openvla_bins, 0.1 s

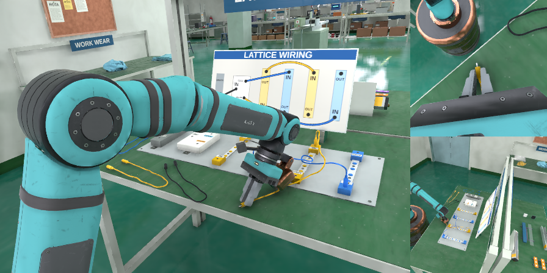R 116 177 821, -39 91 11, -48 -30 82, 11. Camera 503, -9 -92 -39

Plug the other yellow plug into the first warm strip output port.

128 120 131 130 130 124 0
